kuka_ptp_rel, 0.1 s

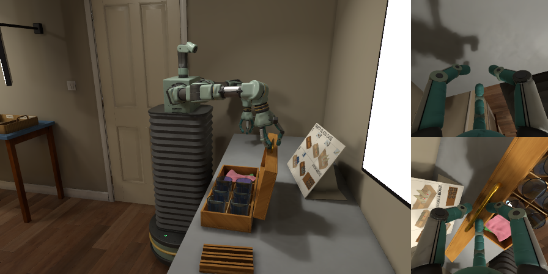R joints 108 57 -108 46 -104 91 -38, 598 -598 284, 31 -1 -95, -95 2 -31, 31, tips 0 -24 146, 20 11 146, -20 11 146. L joints 86 46 -101 117 -128 95 -36, 429 209 105, 0 0 -100, 17 -99 0, 40, tips 0 28 147, 24 -14 147, -24 -14 146. Torso joints 422. Base. Camera 572 -1774 670, -21 93 -29, 98 22 -1

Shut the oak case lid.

R: GRIP(30.6)
R: SET_thumb({thumb_x 0.0, thumb_y 4.0, thumb_z 0.3})
R: SET_index({index_x -3.9, index_y -2.0, index_z -0.1})
R: SET_middle({middle_x 4.0, middle_y -2.5, middle_z -0.1})
L: GRIP(39.9)
